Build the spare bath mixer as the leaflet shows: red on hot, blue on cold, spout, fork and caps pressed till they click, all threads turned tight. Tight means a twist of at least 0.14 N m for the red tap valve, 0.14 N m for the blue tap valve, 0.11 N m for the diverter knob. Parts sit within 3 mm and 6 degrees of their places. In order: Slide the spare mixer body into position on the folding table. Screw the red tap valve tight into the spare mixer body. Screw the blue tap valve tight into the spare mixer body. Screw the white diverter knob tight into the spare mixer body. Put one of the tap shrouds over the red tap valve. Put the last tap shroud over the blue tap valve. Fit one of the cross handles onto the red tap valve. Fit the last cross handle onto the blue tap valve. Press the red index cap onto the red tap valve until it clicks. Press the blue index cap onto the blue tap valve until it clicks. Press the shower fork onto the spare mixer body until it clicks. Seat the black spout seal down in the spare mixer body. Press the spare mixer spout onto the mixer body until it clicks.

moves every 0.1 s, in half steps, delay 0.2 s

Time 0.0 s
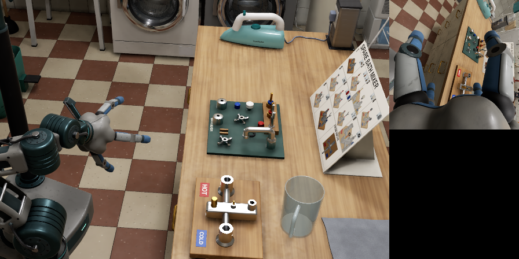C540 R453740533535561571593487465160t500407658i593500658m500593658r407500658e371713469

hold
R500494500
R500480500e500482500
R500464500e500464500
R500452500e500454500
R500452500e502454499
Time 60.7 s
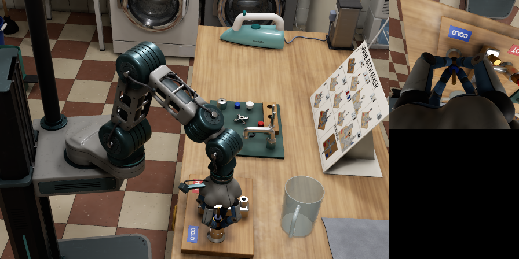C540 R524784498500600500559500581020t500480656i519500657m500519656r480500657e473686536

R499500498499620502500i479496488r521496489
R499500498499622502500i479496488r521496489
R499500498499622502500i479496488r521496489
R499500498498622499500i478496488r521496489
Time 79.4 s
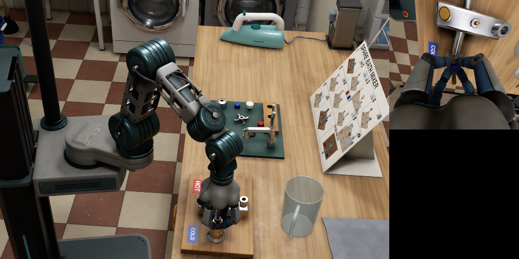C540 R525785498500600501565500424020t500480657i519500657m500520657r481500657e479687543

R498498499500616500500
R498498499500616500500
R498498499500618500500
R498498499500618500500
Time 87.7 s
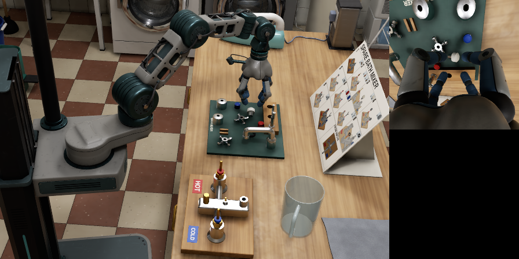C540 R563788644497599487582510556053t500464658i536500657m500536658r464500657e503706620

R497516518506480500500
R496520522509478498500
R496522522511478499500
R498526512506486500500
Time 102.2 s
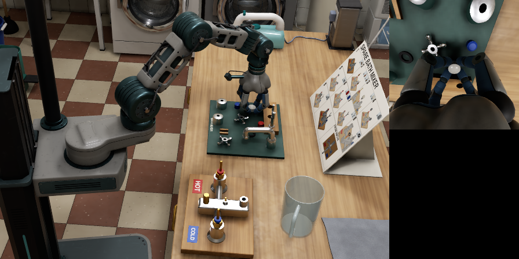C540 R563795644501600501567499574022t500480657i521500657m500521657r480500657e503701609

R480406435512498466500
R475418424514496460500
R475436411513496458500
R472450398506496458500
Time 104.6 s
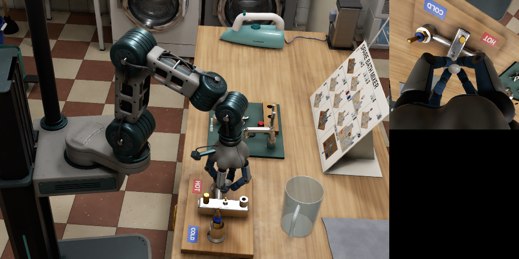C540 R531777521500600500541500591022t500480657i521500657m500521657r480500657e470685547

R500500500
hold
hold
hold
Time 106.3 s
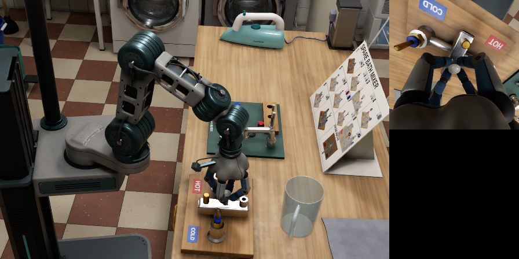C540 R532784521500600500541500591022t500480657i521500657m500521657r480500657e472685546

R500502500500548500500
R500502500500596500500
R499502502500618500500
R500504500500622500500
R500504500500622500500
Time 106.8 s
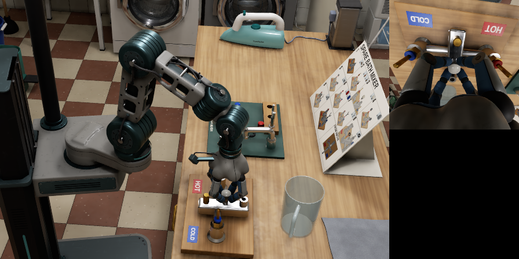C540 R531784521501600500583500556022t500480657i521500657m500521657r480500657e473685549

R500502500500622500500
R500502500502622501500
R500504500502622501500
R500504500500622500500
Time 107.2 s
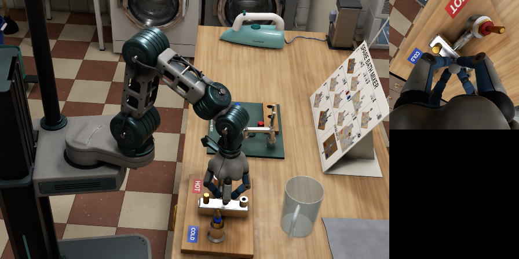C540 R531784521501600500596499472022t500480657i521500657m500521657r480500657e476685553

R500502500499622502500
R500502500500622500500t500510495
R500504500500622500500
R500504500500622500500
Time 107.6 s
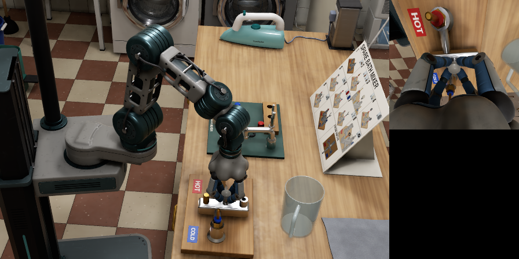C540 R531784521500600500539500408022t500480657i521500657m500521657r480500657e478685557

R500504500500622500500
R500502500500622500500
R500502500500622500500
R500504500500622500500
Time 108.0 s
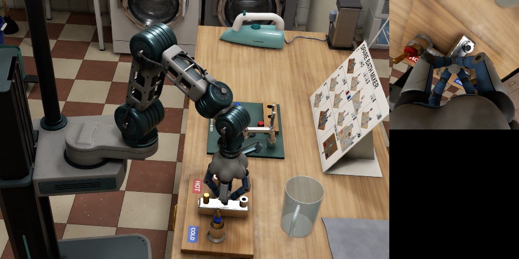C540 R531784521500600500454500411022t500480657i521500657m500521657r480500657e480686560

R500504500500622500500
R500504500500620500500
R500504500500612500500t500508496i487500494m500486493r512500494
R499502502500574500500t500503499i496500498m500495498r504500498
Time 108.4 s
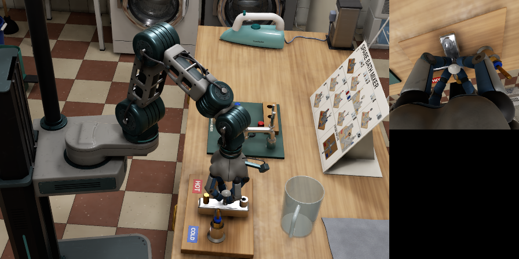C540 R532784521500600500402500479022t500480657i521500657m500521657r480500657e481687562

Rt500499500i501500500m500501500r499500500
Rt500497500i503500500m500503500r497500500
Rt500495500i505500500m500505500r495500500
Rt500494500i506500500m500506500r494500500
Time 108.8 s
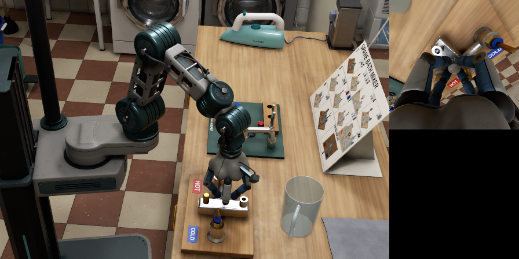C540 R532784521500600500401500511026t500478657i523500657m500523657r478500657e482687563

Rm500504500
Ri502500500
R501500498
hold
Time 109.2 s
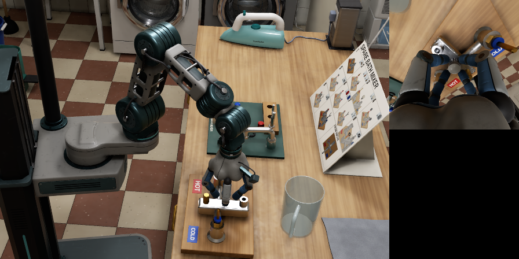C540 R531784521500600500401500511037t500472657i528500657m500528657r472500657e482687563

R498500499500492500500
R498500499500452500500
R500500500500406500500
R500500500500382500500
R500500500500378500500
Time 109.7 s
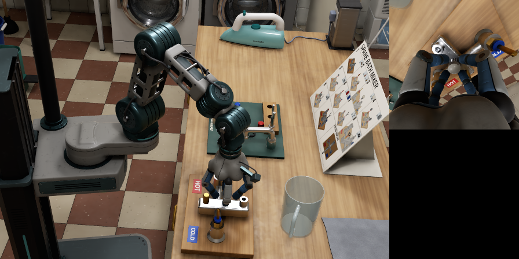C540 R531784521500600500401500487037t500472657i528500657m500528657r472500657e481687562

R500500500500378500500
R500500500500378500500
R500500500502378501500
R500500500502378501500
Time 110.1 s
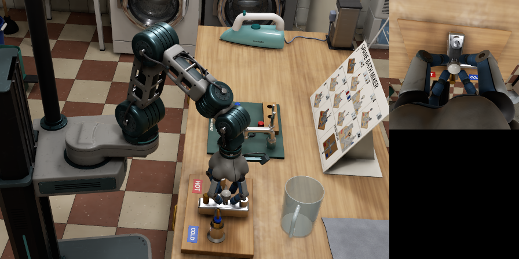C540 R531784521500600499448500415037t500472657i528500657m500528657r472500657e480686560

R500500500500378500500
R500500500500378500500
R500500500500378500500
R498500499500378500500
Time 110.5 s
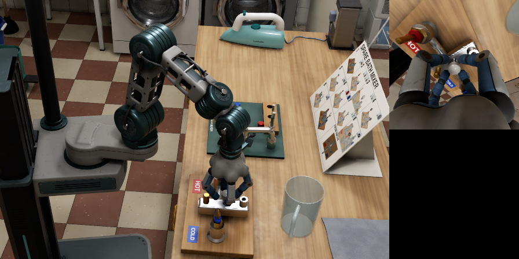C540 R532784521500600500534500406037t500472657i528500657m500528657r472500657e478686557

R498500499500378500500
R500500500500378500500
R501500498500380500500
R500500500500380500500
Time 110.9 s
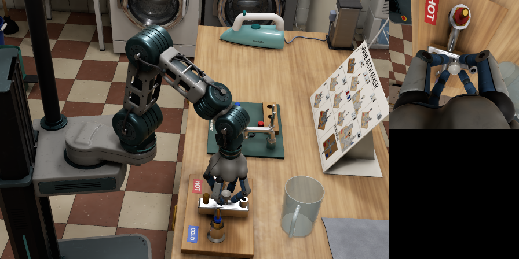C540 R531784521500600500595500468037t500472657i528500657m500528657r472500657e476685554

R500500500500378500500
R500500500500378500500
R500500500500378500500
R500500500500378500500t500504500i496500500m500496500r504500500
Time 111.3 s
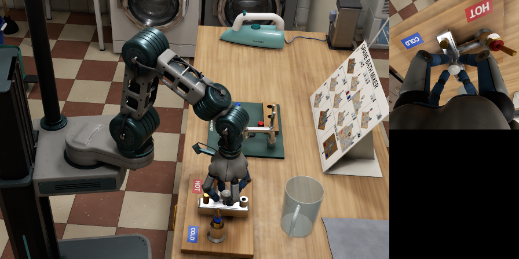C540 R531784521500600500585500553037t500472657i528500657m500528657r472500657e474685550

R500500500500378500500
R500500500500386500500t500504500i496500500m500496500
R500500500500428500500t500504500i496500500m500496500r504500500
R500500500500472500500t500504500i496500500m500496500r504500500
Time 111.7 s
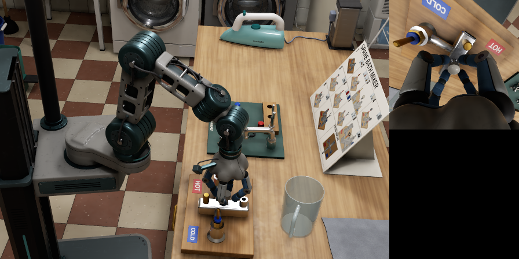C540 R531784521500600500512500599030t500475657i525500657m500525657r475500657e472685545

Rt500504500i496500500m500496500r504500500
Rt500499500i496500500m500501500r499500500
R499500502500510500500t500503498i497500498m500496498r504500498
R499500502500550500500t500507497i490500495m500489495r511500495
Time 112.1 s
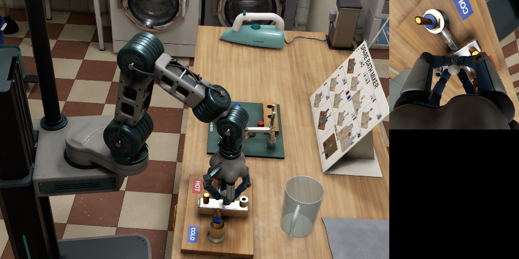C540 R531784521500600500490500599025t500478658i522500658m500522658r477500658e472685545

R500500500500594500500t500509496i488500494m500486494r514500494
R500500500500618500500t500509496i488500494r514500494
R501500502500622500500t500510496i486500494m500485493r515500493
R502500501500622500500t500511495i485500492m500484492r517500492
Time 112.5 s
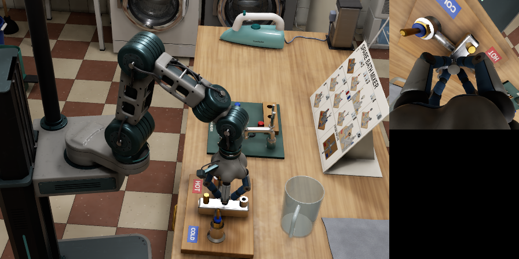C540 R531784521500600500535500594023t500479657i520500657m500521657r478500657e473685547

R502500501500622500500i484500492m500483491r518500491
R502500501500622500500
R500500500500622500500
R500500500500622500500
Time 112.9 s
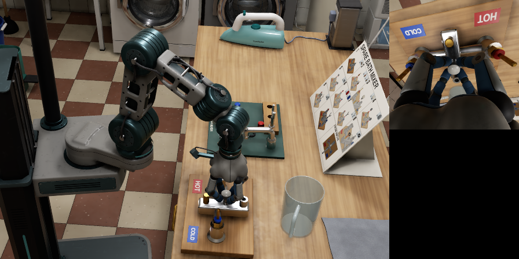C540 R531784521500600500595500531022t500479657i520500657m500521657r478500657e475685552

R500500500500622500500
R500500500500622500500
R500500500500622500500
R500500500500622500500
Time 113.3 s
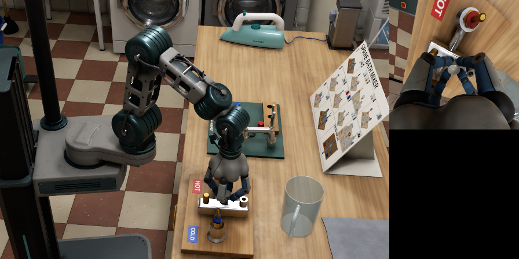C540 R532784521500600500584500446022t500479657i520500657m500521657r478500657e478685556

R500500500500622500500
R500500500500622500500
R500500500500622500500
R500500500500620500500
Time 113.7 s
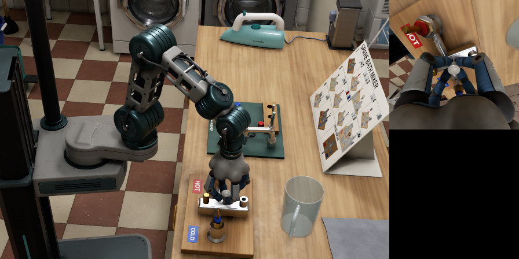C540 R532784521500600500510500401022t500479657i520500657m500521657r478500657e480686559

R500500500500620500500
R499500502500622500500
R499500502500622500500
R499500502500622500500
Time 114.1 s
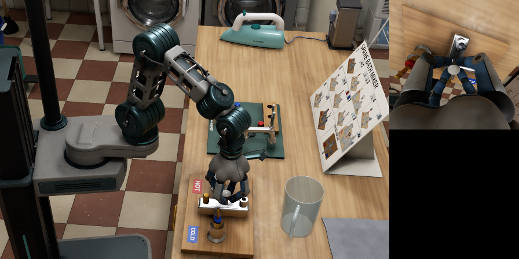C540 R532784521500600500429500429022t500479657i520500657m500521657r478500657e481687561

R499500502498614499500t500508496i488500494m499487494r513500494
R499500502498572499500t500503499i496500498m500496498r505500498
R499498502500528500500t500499500i501500500m500501500r499500500
Rt500497500i503500500m500503500r497500500
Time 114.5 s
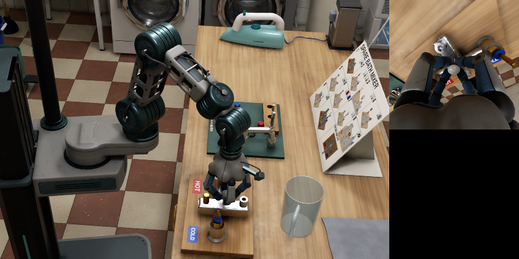C540 R531785521500600500400500505022t500479657i520500657m500521657r478500657e482687563

Rt500496500i504500500m500504500r495500500
hold
Rt500498500r498500500
R501500498t500498500i502500500m500502500r499500500
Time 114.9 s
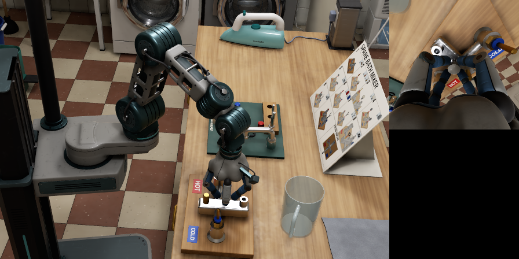C540 R531784521500600500401500510030t500475657i524500657m500524657r475500657e482687563

Ri502500500m500502500r499500500
Rt500498500i502500500
R500500500500492500500
R499500502500450500500
R499500502500404500500
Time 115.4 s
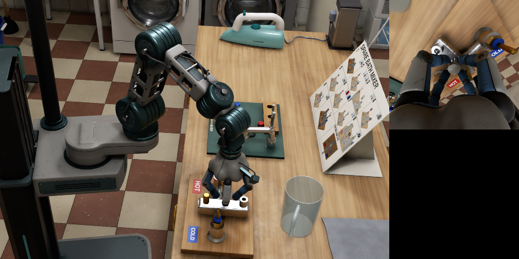C540 R532784521500600500400500509035t500473657i527500657m500527657r473500657e482687563

R500500500500382500500m500501500
R500502500500378500500
R500500500500378500500i501500500
R500500500500378500500
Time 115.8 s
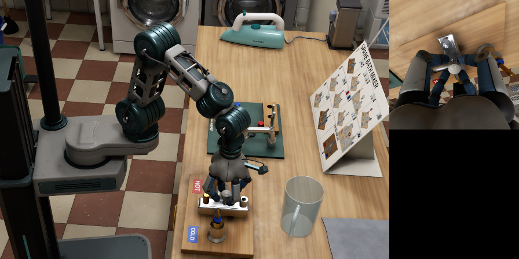C540 R531784521500600500417500445036t500472657i527500657m500528657r472500657e481686561

R500500500500378500500
R500500500500378500500
R500500500500378500500
R500500500502378501500e488498478
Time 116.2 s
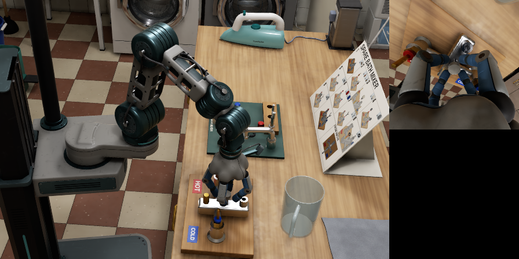C540 R532784521500600500491500400037t500472657i528500657m500528657r472500657e480686559

R500500500502378501500
R499500498500378500500
R500500500500378500500
R502500501500378500500
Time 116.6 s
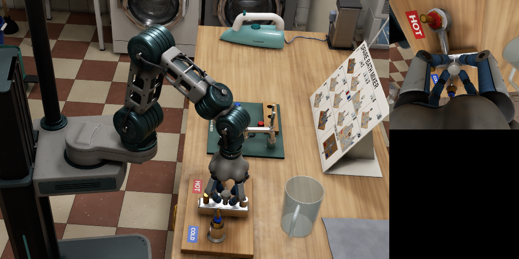C540 R531785521500600500572500431037t500472657i528500657m500528657r472500657e477685555

R500500500500378500500
R500500500500378500500
R500500500500378500500
R500500500500378500500
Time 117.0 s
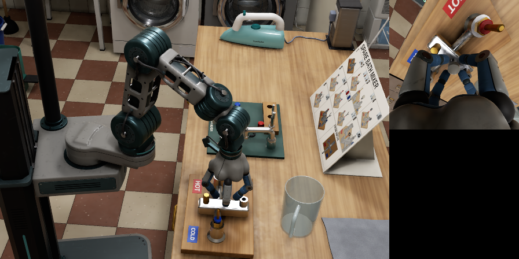C540 R532784521500600500599500513037t500472657i528500657m500528657r472500657e475685551

R500500500500380500500
R500500500500380500500t500504500i496500500m500496500r504500500
R500500500500378500500
R500500500500386500500t500504500m500496500r504500500
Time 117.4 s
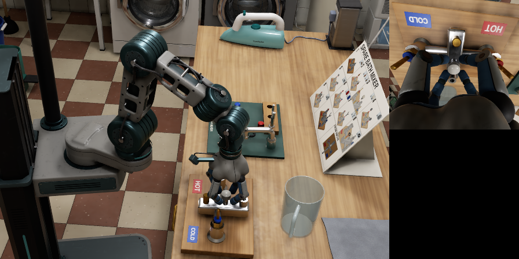C540 R532785521500600500553500585037t500472657i528500657m500528657r473500657e473685547

R500498500500428500500t500504500i496500500m500496500r504500500
R500500500500472500500t500504500i496500500m500496500r504500500
Rt500504500i496500500m500496500r504500500
Rt500499500i501500500m500499500r499500500
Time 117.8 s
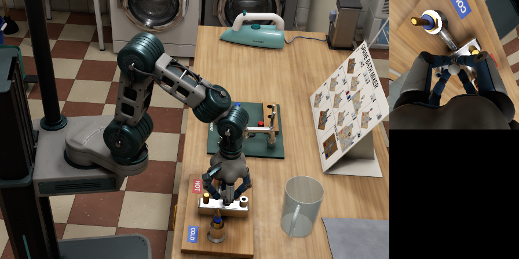C540 R532784521500600500490500599027t500477657i523500657m500523657r477500657e472685544

R500500500500510500500t500504498i494500497m500494497r506500497
R500500500500550500500t500509496i487500494m500487494r513500494
R498500499500594500500t500512494i482500491m500483491r518500491
R498500499500618500500
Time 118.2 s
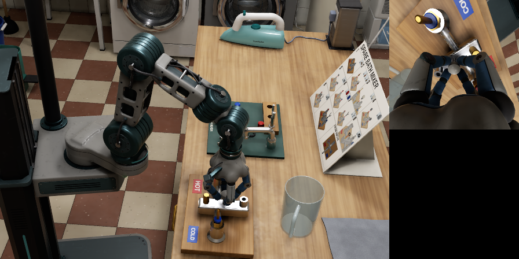C540 R532784521500600500495500600024t500478657i522500657m500521657r478500657e472685545

R498500499500622500500i484500492
R498498499500622500500
R498498499500622500500
R498500499500622500500
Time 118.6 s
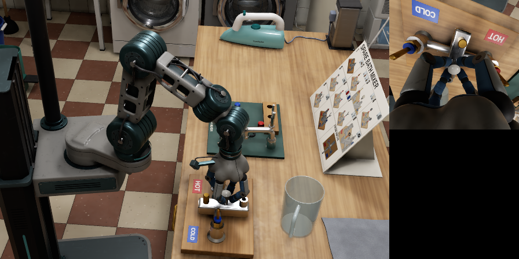C540 R532785521500600500571500570022t500479656i521500656m500521657r479500657e474685549

R498500499500622500500
R496498501500622500500
R496498501502622501500
R496500501502622501500
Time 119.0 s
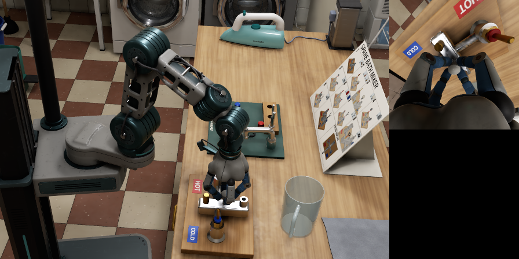C540 R531785521501600500599499489022t500480656i521500656m500521657r480500657e476685553

R496500501499622502500
R495498503499622502500
R497500503500622500500
R497500503500622500500
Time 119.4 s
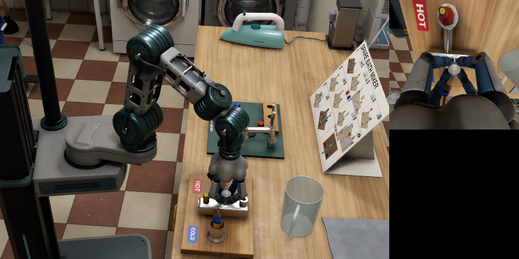C540 R531785521500600500553500416022t500480656i521500656m500521657r480500656e478686557

R497500503502622501500
R497500503502622501500
R497500503500622500500
R497500503500622500500
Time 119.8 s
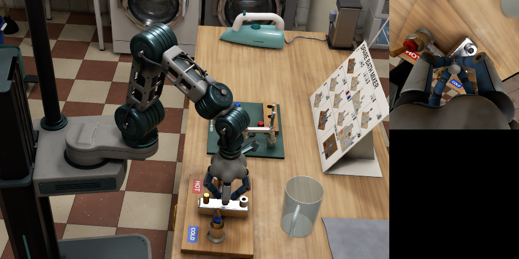C540 R531785521500600500468500405022t500479656i521500656m500521656r480500656e480686560

R499500504500622500500
R499500504502622501500
R499500504502614501500t500508496i488500494m500488494r512500494
R499498504499572502500t500503499i496500498m500496498r504500498
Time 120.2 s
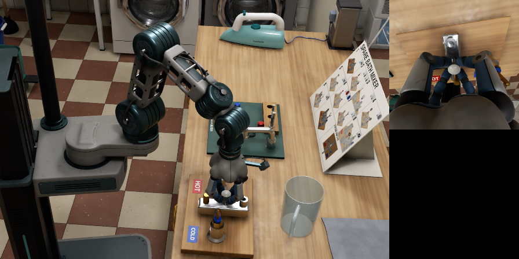C540 R531785521501600500406501466022t500479656i521500656m500521656r480500656e481687562

R499498504499526502500t500499500i501500500m500501500r499500500
Rt500497500i503500500m500503500r497500500
Rt500496500i503500500m500504500r496500500
hold
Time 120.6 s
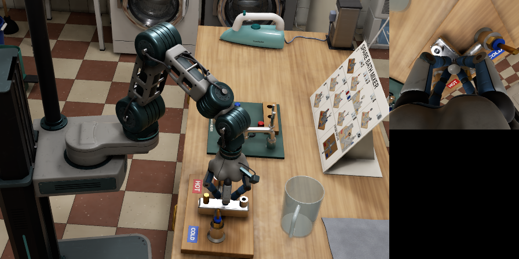C540 R531785521500600500400500509025t500478657i523500657m500522657r478500657e482687563

Ri502500500
hold
hold
R501500498t500499500m500501500r498500500
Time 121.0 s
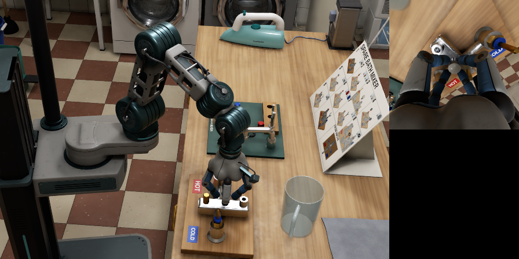C540 R531785522500600500400500509032t500474657i526500657m500525657r475500657e482687563

R501500498500492500500i501500500m500502500
R501500498500450500500t500498501m500502501r498500501
R500500500500406500500
R498500499500384500500
R498500499500378500500i501500500r499500500
